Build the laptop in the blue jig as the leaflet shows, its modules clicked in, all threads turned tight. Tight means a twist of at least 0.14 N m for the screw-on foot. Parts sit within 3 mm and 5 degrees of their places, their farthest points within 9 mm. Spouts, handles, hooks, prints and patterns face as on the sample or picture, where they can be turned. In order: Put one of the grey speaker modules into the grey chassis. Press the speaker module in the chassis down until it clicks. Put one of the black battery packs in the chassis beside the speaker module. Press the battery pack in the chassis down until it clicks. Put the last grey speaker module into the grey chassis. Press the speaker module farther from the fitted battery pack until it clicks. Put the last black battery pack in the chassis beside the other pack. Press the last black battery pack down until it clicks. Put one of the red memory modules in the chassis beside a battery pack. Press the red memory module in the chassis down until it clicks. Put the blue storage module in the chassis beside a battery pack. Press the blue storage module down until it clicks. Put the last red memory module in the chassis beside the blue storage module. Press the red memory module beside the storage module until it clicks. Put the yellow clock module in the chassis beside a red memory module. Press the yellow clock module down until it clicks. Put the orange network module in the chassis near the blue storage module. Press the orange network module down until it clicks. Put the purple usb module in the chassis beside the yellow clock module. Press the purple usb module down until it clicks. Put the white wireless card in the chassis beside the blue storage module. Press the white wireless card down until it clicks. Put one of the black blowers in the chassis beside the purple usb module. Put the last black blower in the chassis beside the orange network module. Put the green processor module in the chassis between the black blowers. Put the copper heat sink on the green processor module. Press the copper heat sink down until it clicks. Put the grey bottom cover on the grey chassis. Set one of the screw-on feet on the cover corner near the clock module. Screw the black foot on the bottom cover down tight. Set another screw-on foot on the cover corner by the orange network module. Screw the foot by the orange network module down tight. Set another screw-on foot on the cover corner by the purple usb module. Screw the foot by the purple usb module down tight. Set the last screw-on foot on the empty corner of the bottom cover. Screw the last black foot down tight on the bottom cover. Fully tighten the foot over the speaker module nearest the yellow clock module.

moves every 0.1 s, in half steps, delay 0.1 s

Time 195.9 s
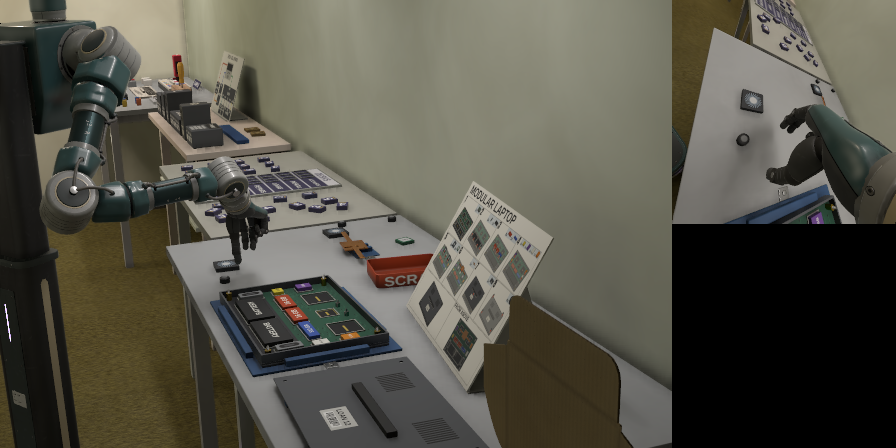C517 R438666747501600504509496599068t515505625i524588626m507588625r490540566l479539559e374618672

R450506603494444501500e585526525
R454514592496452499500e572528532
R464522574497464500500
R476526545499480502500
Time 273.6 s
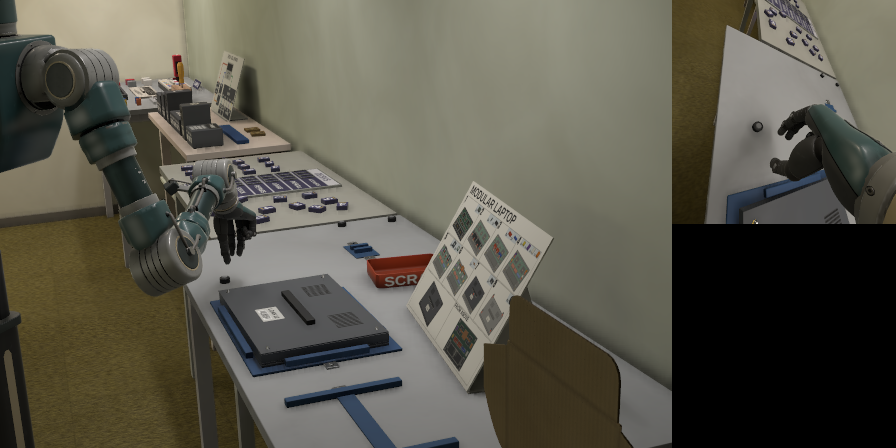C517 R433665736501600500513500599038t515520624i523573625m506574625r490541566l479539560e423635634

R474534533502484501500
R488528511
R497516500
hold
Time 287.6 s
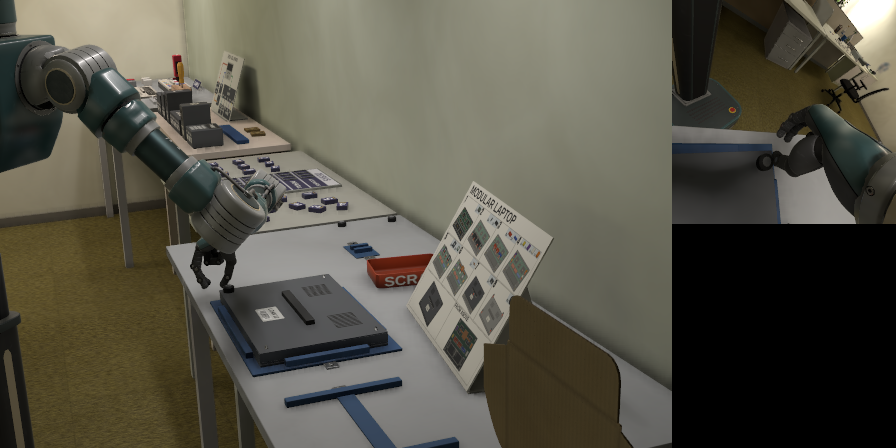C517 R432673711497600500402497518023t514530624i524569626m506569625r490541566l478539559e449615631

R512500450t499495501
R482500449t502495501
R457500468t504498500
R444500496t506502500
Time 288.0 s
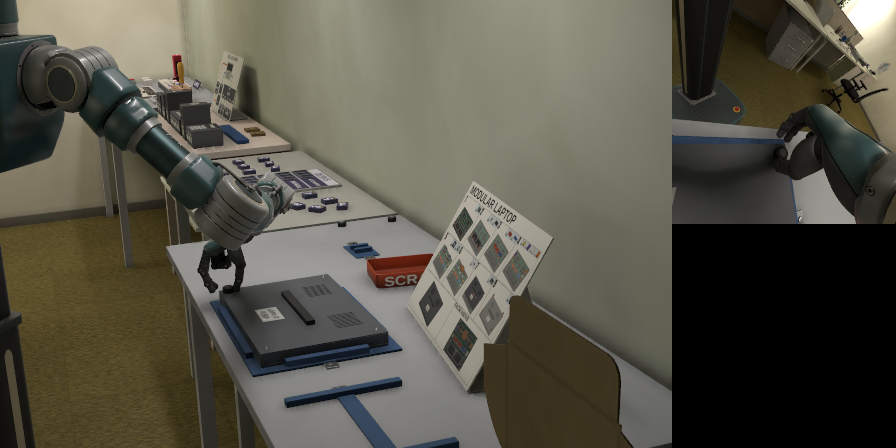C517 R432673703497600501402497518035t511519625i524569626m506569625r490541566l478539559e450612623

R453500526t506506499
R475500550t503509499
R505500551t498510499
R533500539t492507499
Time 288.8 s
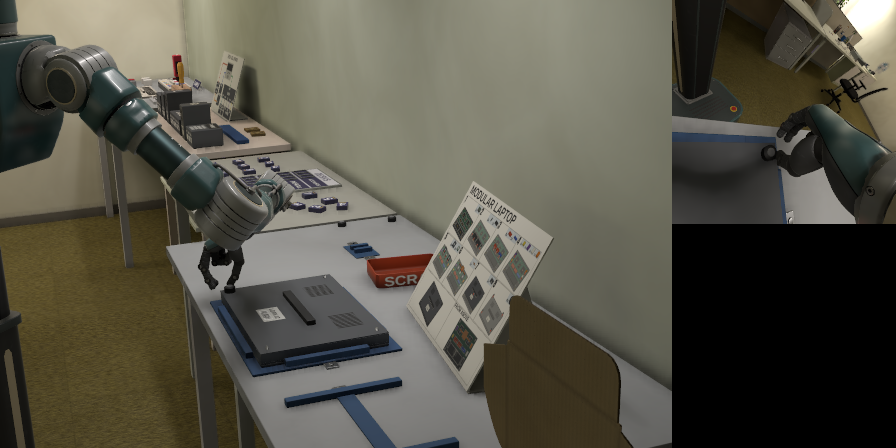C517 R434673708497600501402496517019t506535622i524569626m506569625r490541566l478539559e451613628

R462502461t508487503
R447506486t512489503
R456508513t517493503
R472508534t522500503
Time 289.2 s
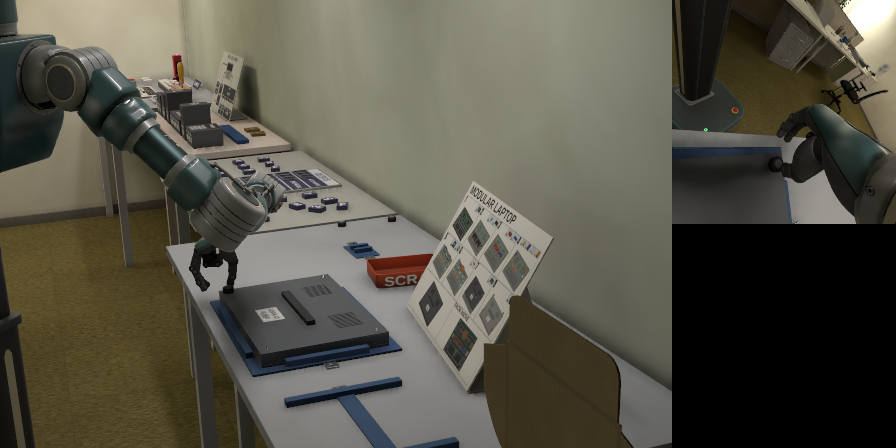C517 R428672706498600502402498517039t499515623i524569626m506569625r490541566l478539559e449614625

R500510538t525507502
R524510527t523512501
R538510500t517513499
R536508468t510510499
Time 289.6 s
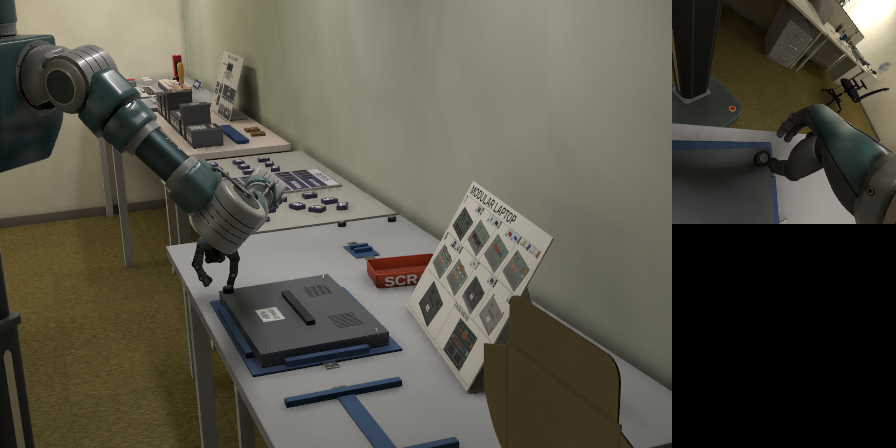C517 R433672712498600501402498517028t521526624i524569626m506569625r490541566l478539559e449615631

R526508455t506503500
R512506463t507496501
Rt507494501
R493502497500500500500t499496501
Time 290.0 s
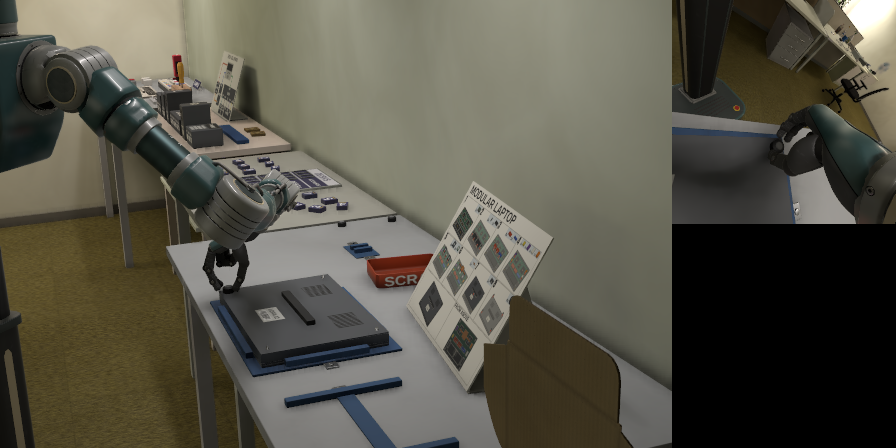C517 R437673705497600501402497517025t526528624i524569626m506569625r490541566l478539559e451613626

R495498503t492497501
Rt490498500
hold
hold
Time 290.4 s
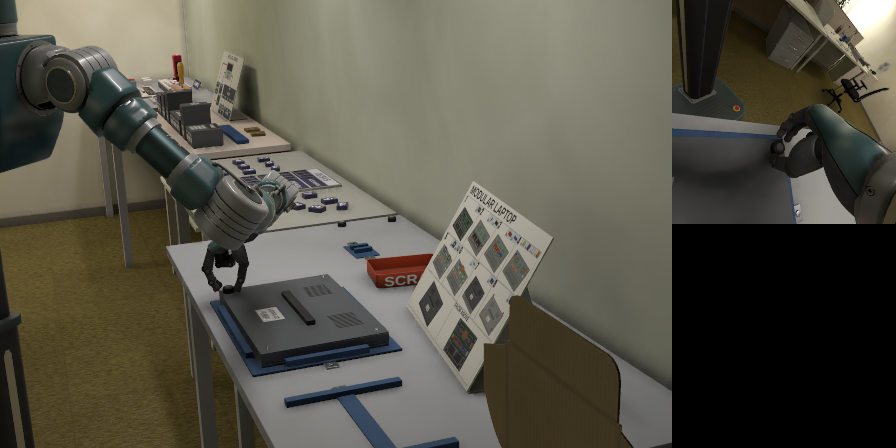C517 R436673706497600501402497517028t516525624i524569626m506569625r490541566l478539559e450613627

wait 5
R496500499
R493502497
R477502484
R463500473
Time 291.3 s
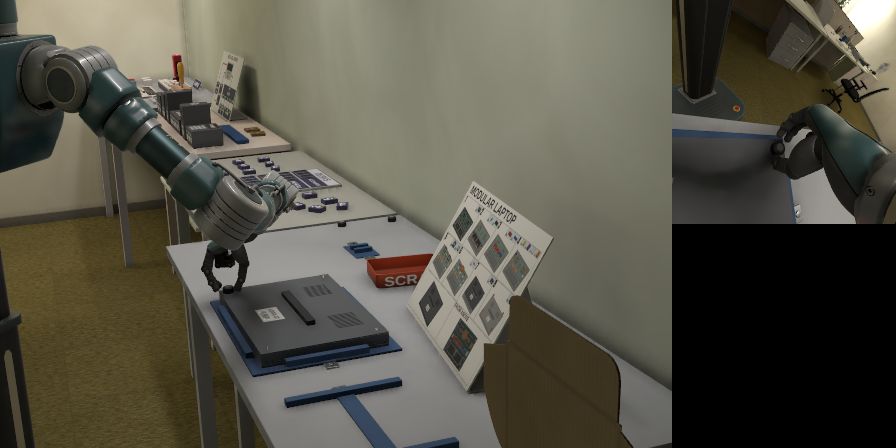C517 R436673706497600501402497517029t515525624i524569626m506569625r490541566l478539559e450613626

R450500485
R450500511t501505500
R467500540500500503500t500506500
R494500555
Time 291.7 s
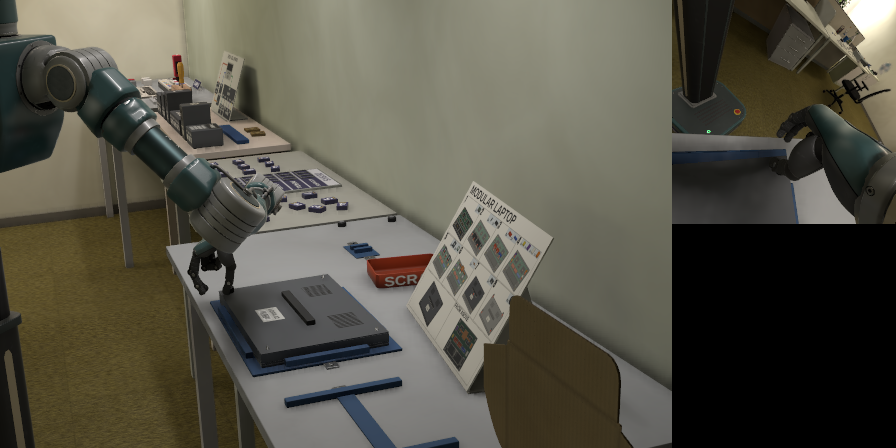C517 R427673704497600500402497517031t518523625i524569626m506569625r490541566l478539559e448615626

R524500543t496502499
R543500517
R542500483t498499500
R528498459t499497500
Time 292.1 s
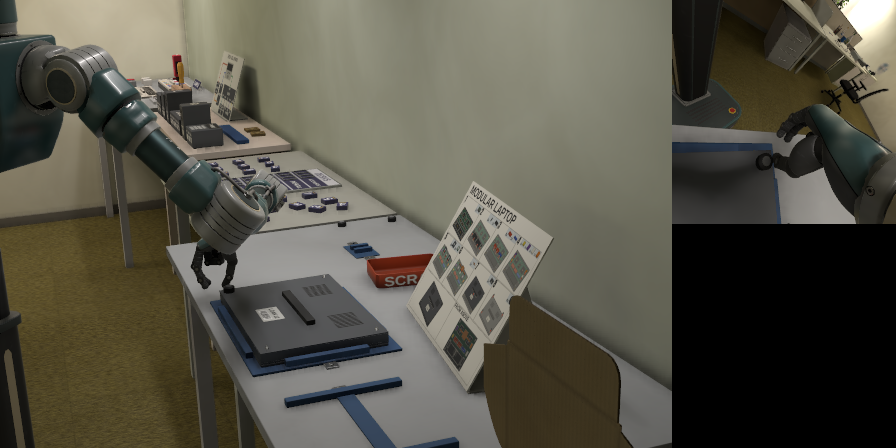C517 R432673711496600501402496517025t514529624i524569626m506569625r490541566l478539559e450615631

R497500449t501497501
R470500455t504497501
R451500481
R446500510t506505500
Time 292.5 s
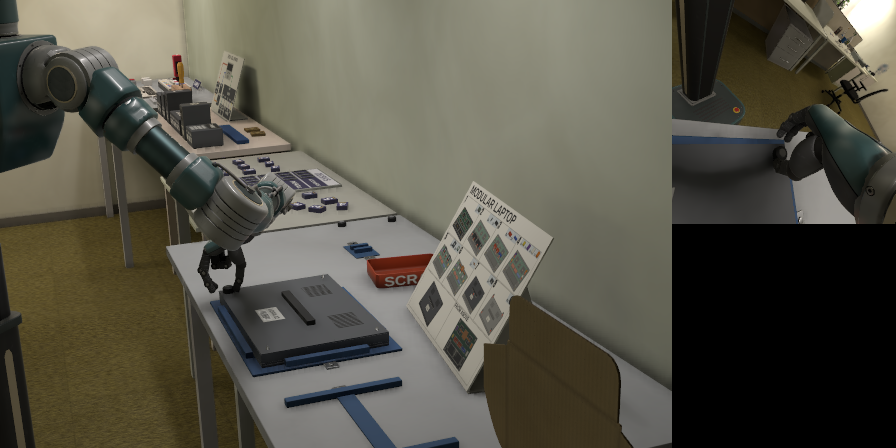C517 R432673703497600501402496517035t511519625i524569626m506569625r490541566l478539559e450612623

R463500540t504509499
R487500554t500512498
R523500544t496510498
R543500527t492505499
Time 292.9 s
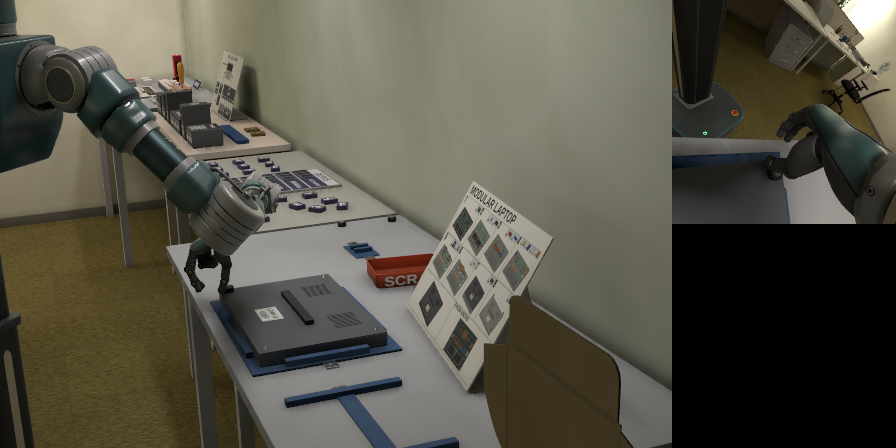C517 R427673709496600500402496518025t524528624i524569626m506569625r490541566l478539559e449616630

R546502488t492498500
R533500460t494493502
R503502446t497489503
R476504450t503484505
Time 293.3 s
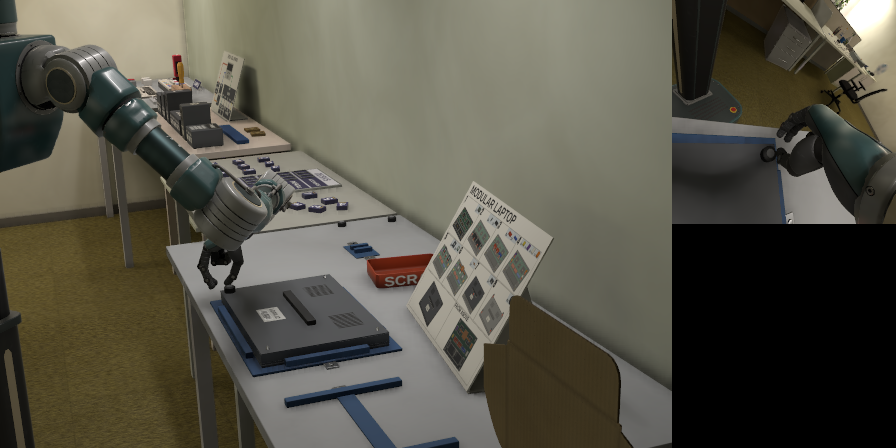C517 R434673708496600501402496517014t507539620i524569626m506569625r490541566l478539559e450613627

R456506472t508482505
R451506497t515485505
R468506523t520488504
R490508538t523495503
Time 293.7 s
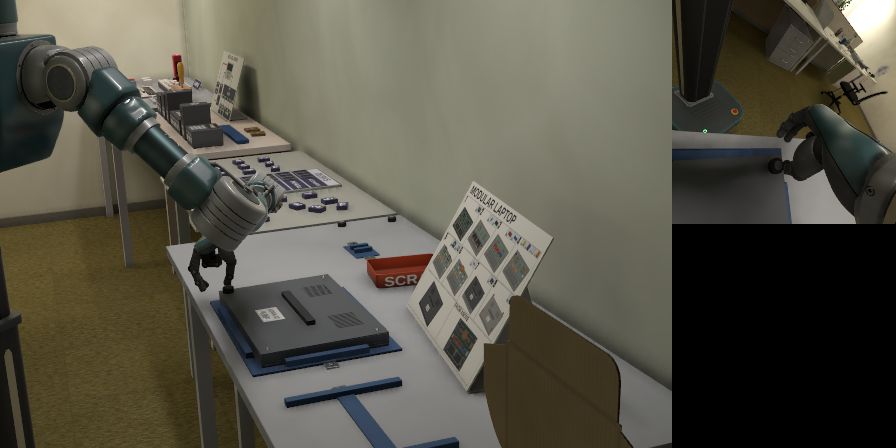C517 R428672706497600502401497517034t497519623i524569626m506569625r490541566l478539559e449614626

R519510534t526501502
R538510513t521503501
R545502482498502499500t516503500
R538500456t511498500
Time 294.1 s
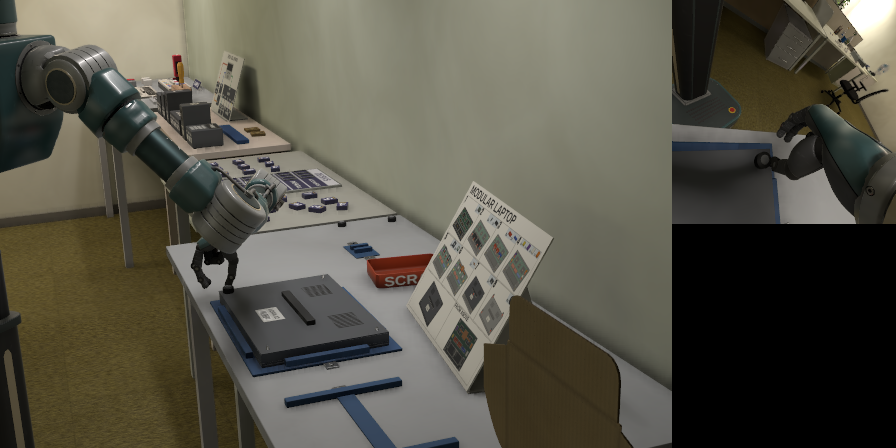C517 R432673712496600501402496517027t519526624i524569626m506569625r490541566l478539559e450615631

R520500457t509497500
R504498480
Rt492502500
Rt488502500
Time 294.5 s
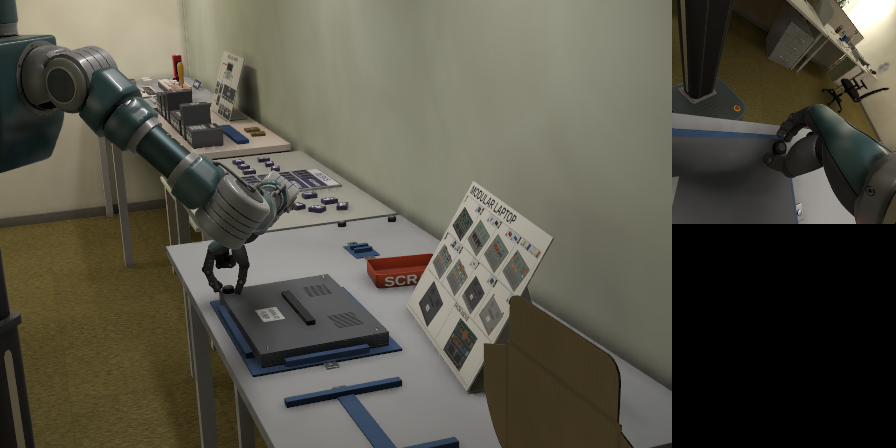C517 R437673705497600501402497518031t528523625i524569626m506569625r490541566l478539559e451612626

Rt488502500
hold
hold
R497500497
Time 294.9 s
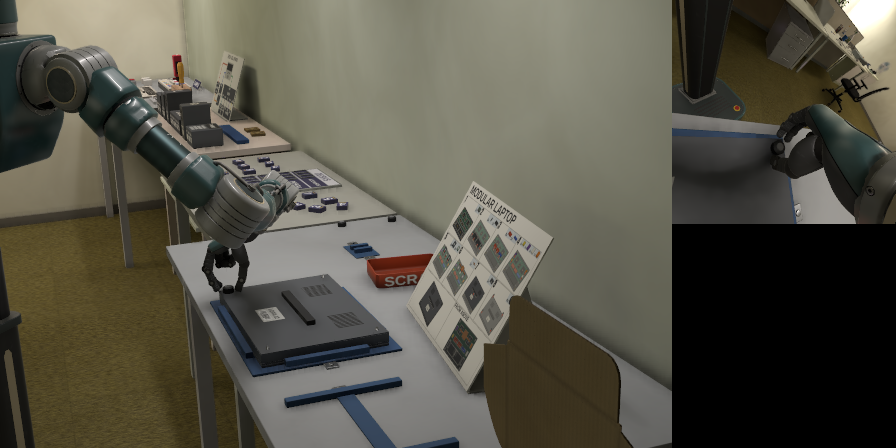C517 R436673706497600500402497517029t515525625i524569626m506569625r490541566l478539559e451612627

R497500497
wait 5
R500500500t500506500i500494500m500495500
R502500501
Rt500506500i500494500m500495500
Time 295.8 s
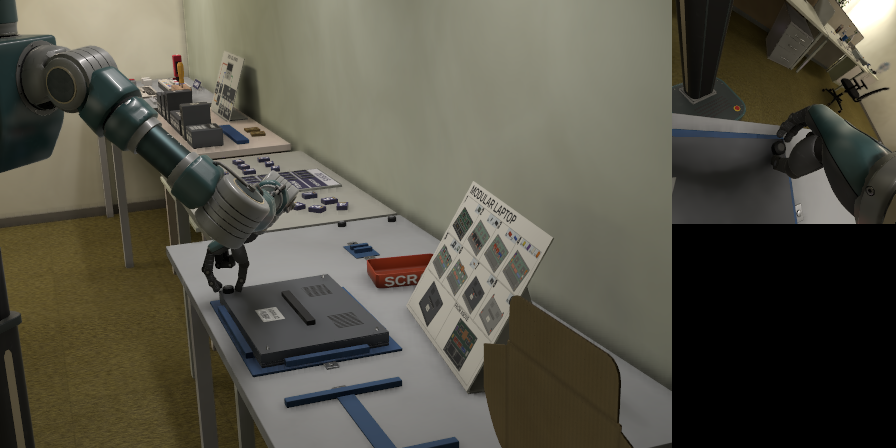C517 R437673706497600500402497518024t515527625i524566626m506566625r490541566l478539559e451612627

R498502499t500505499i500497499
Rt501511497i499494498m500496498r500500497l501500498
Rt501514495i499492497m500495497
Rt501510497i499494498m500496498r500500497l501500497
Rt501507498m500498499r500500497
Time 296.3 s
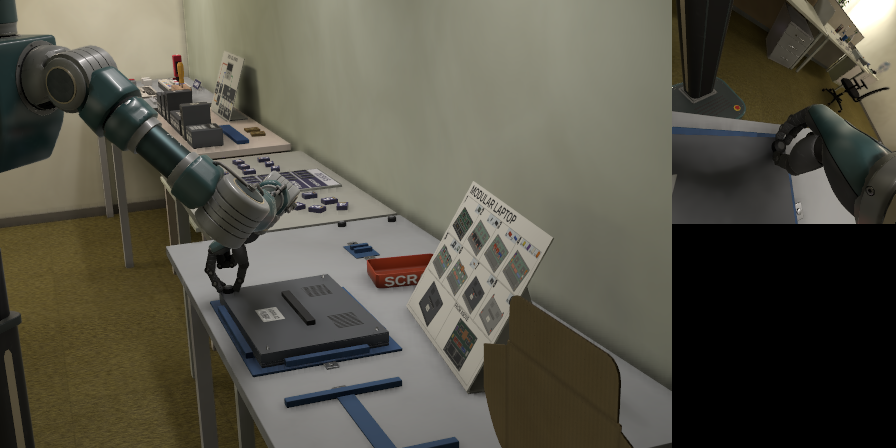C517 R437673706497600500402497518016t515532624i524563625m507563624r490541564l479539557e451612627

Rt501510497i499493498m499496499r500500497l500500498
Rt501511497r500500497l500500498
Rt501512496i498492497m500495498r500500497l500500498
R497500500500512500500l501501498
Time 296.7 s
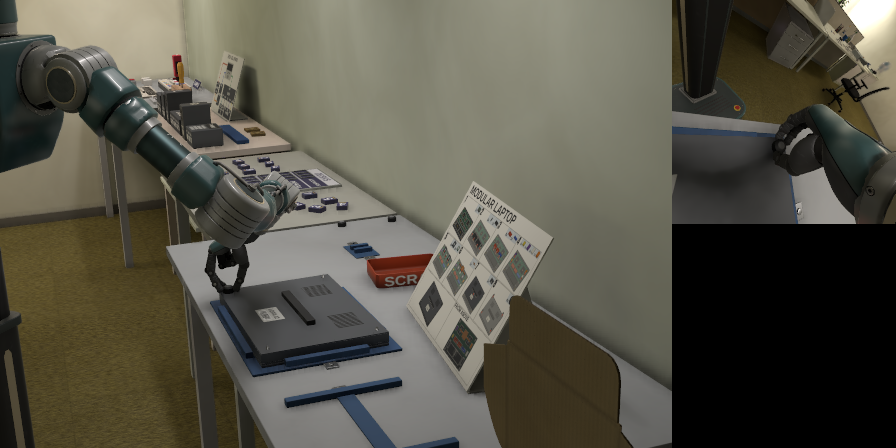C517 R437673706497600500402497518016t515532624i524563625m506563625r490541560l479540555e451612627

R498500499500532500500i498492498r500501497l500501498
R498500499500548500500t502514496i499491498m500494498l500501498
R500500497500556500500t503516496l500501498
R498500499500548500500t505518495i498490497m499492497r499501498e481498454
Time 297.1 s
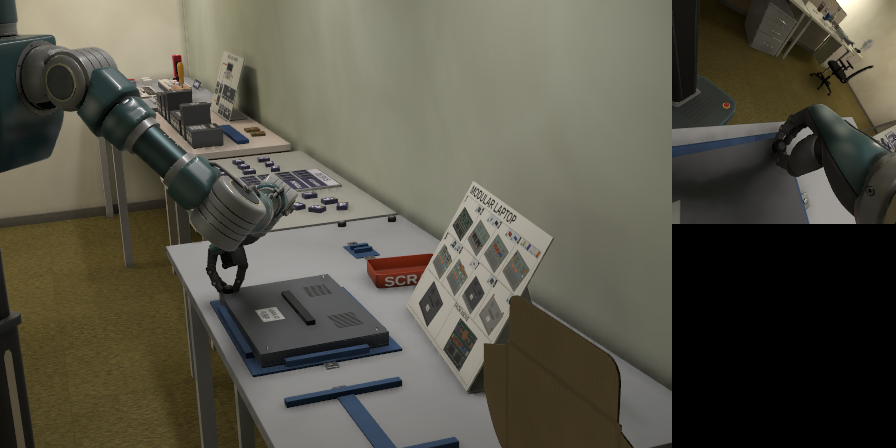C517 R437673705497600501410497544015t512532624i524562625m507563625r490541557l479541552e449611619

R500500500500534500500t507518494m499491496l500501499
R500500500500524500500t508516495
R500500500501520498500t509513496i498492498m500494498r500501499
R497500500500494500500t510511497i498493498
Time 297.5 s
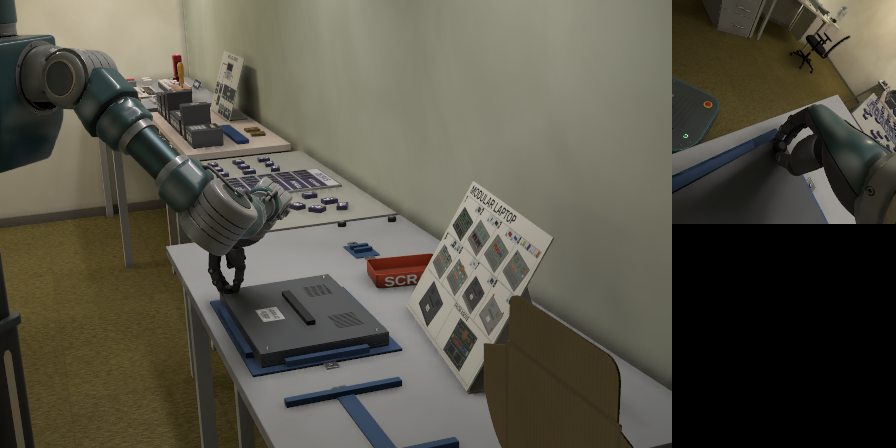C517 R437673705498600501421497561015t510533623i524562625m506564625r490542556l478542551e447611614

Rt511511497
hold
hold
hold
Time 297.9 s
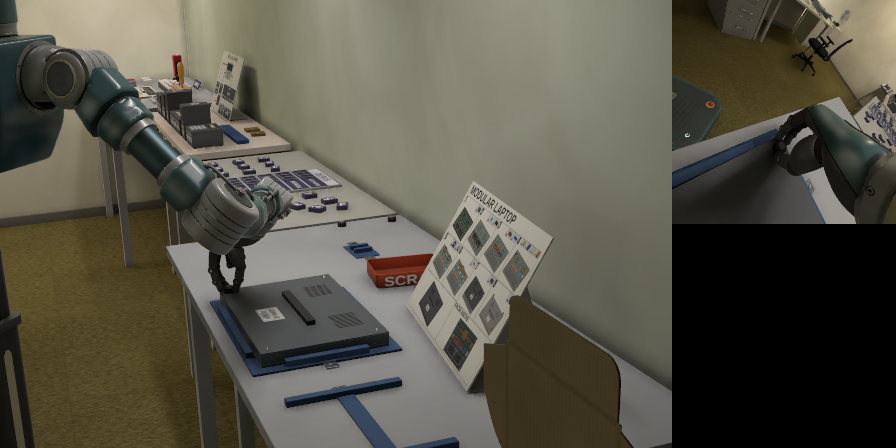C517 R437673705497600501417497556016t513532624i524562625m507563625r490543556l478542551e448611616

R498500499500520500500t508511497i498494498
R498500499500540500500t508509497m499495498
R497500497500550500500t507508498i499495498
R498500499500552500500
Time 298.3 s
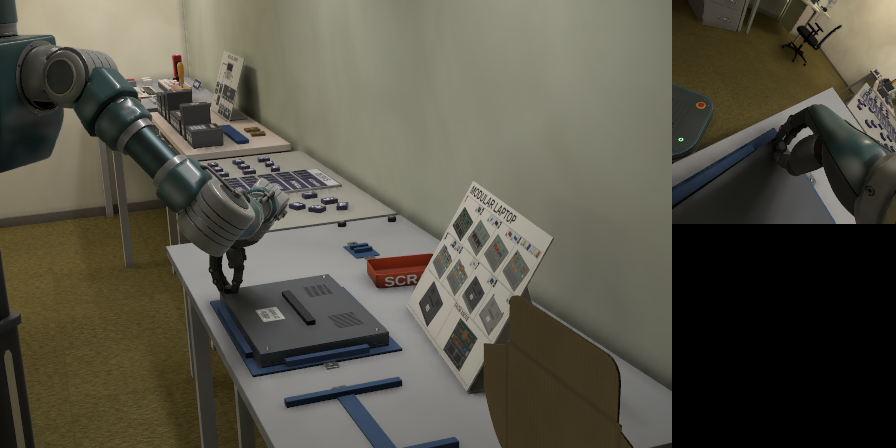C517 R436673705497600501430497572016t515532624i524562625m506564625r490543556l478542551e445611611

R500500497500552500500t505510497i499494498m500493497
R501500498500548500500t503514496i498493498m500491496
R500500500501532498500t502515495m500489496
Rm500488495
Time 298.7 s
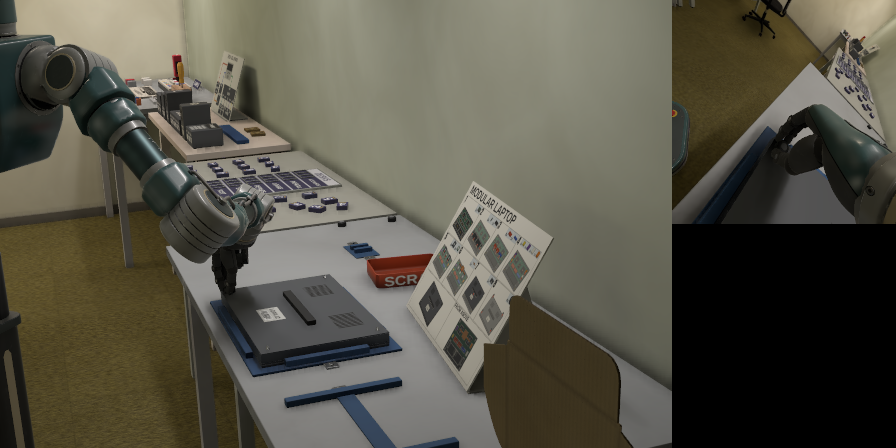C517 R436673705498600502455497589013t519534624i523560625m506565625r490543556l478542551e440612605

Rt500514495i499494498
Rt500513496
Rt499512496i499495498
Rt499508497i499496499m499492497
R503498500t500503499i500499500m500498499
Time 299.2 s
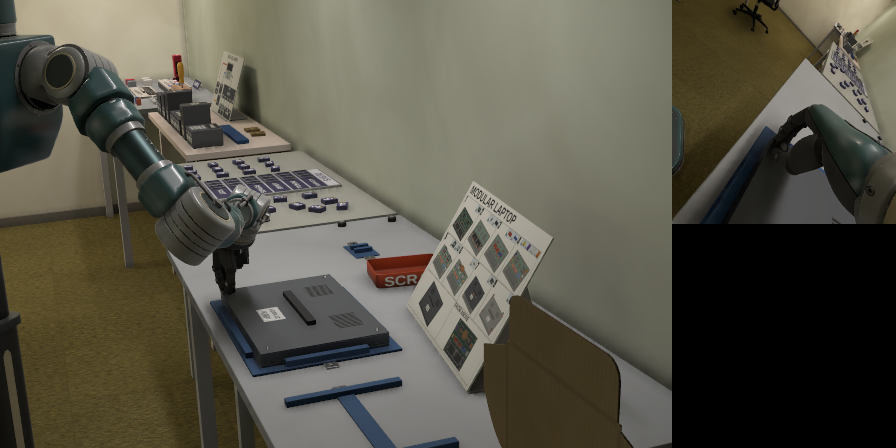C517 R436673705498600503456497590013t518534624i524560625m507565625r490543556l478542551e439612604

R503496500t500499500i500501500m500501500
R502496501t500499500i500501500m500501500
R502494501t500498500i499502500m500501500
R499492502t500497500i499502500m500501500
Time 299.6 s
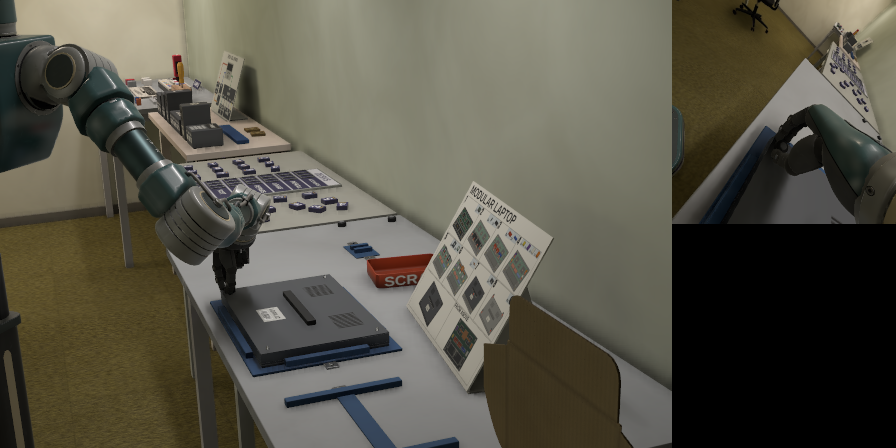C517 R436673705498600503456497590017t518533624i524562625m507568626r490543556l478542551e439612604

R499492502t499494500i499505499m500504499r500499502l500499501
Rt498494501i500505500r500499504l501498503
Rt498495501i500505500m500501500l501498506
Rt498497501i500502501r500499506
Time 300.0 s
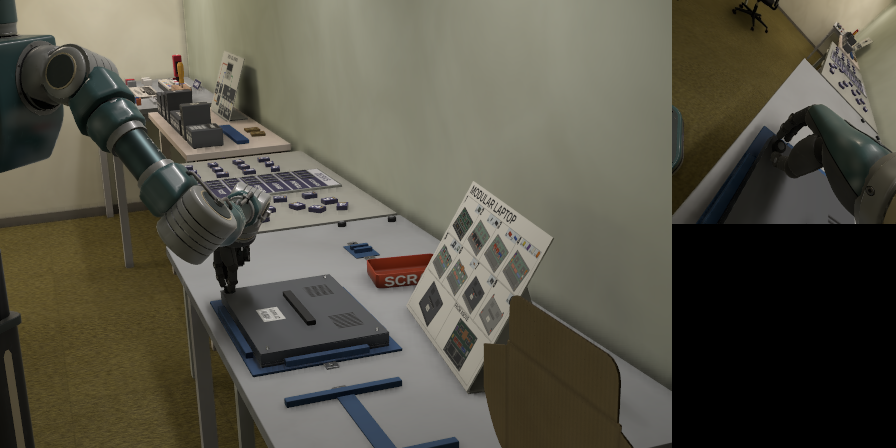C517 R437672705499600503456497590028t517527624i523568625m507571625r490542558l478540553e440611604

hold
Rt499499500r500500503l500500502
Rr500500502l500500502
Rr500500502
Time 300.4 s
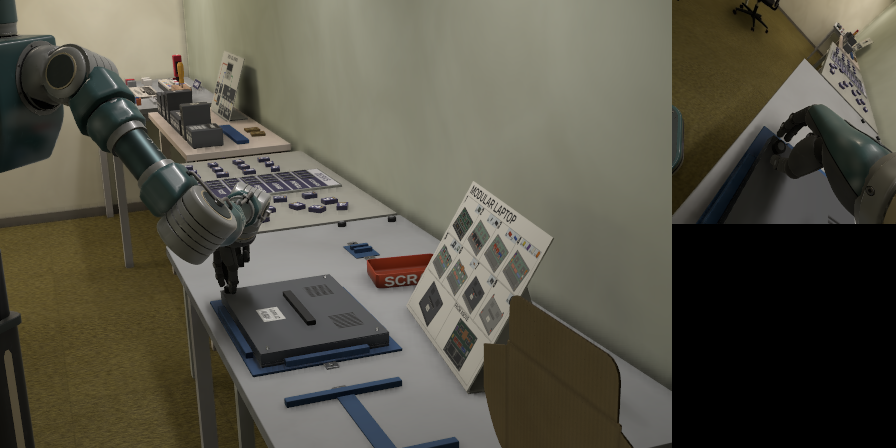C517 R437672705499600503456497590030t515524625i523569626m507570625r490541564l479540559e440611604

hold
R496500502
Rr500499501l500499501
hold
hold
